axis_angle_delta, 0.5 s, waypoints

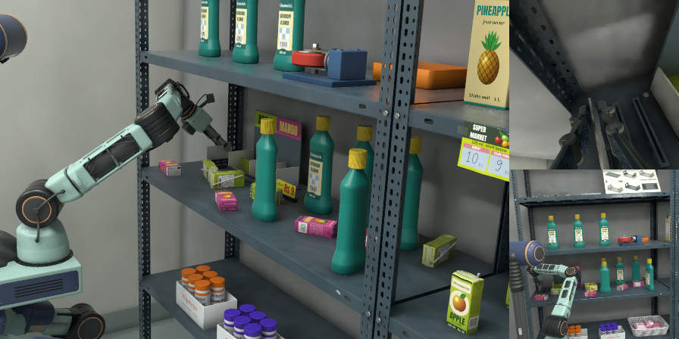R 688 209 54, 73 0 -69, 1 -100 1, 14. Base. Camera -351 -1632 532, 52 82 -25, 85 -53 3

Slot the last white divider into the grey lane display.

position: 0.0 0.0 0.0; rotation: 0.58 0.36 0.73 0.1; gripper: 0.1
